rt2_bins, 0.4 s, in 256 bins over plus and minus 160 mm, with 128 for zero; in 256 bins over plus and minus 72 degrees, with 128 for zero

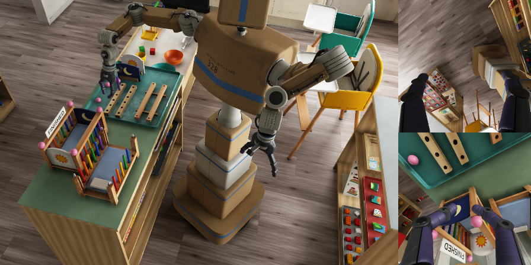R 397 -510 215, 26 -1 -96, 0 100 -1, 25, tips 0 -21 146, 0 21 146. L 324 373 416, 0 0 -100, 0 -100 0, 126, tips 0 75 146, 0 -74 147. Base. Camera 1036 700 1439, -49 -43 -76, -69 72 4

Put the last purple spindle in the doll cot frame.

0 73 78 111 128 132 128 204 128 128 128 128 128 128 128 128 128 128 128 128 0 128 128 128 128 128 128 128 128 128
